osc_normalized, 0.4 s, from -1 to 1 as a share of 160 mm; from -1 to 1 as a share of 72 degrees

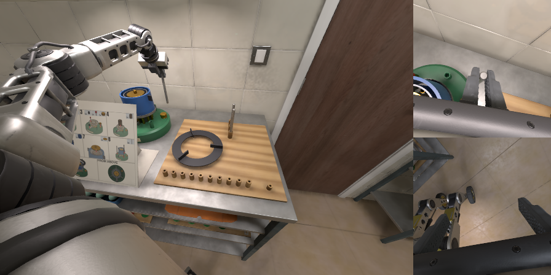R 250 -379 214, 0 0 -100, 0 -100 0, 110. L 587 616 269, 55 33 -77, 51 -86 0, 11. Base. Head 33 41. Camera 111 46 479, 63 41 -66, 54 -84 0

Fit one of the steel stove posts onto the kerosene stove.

[0.000, 0.000, 0.000, 0.000, 0.000, 0.000, -1.00, -0.170, 0.428, -0.047, -0.002, 0.000, 0.020, 0.89, 0.000, 0.000, 0.000, 0.000, 0.000]
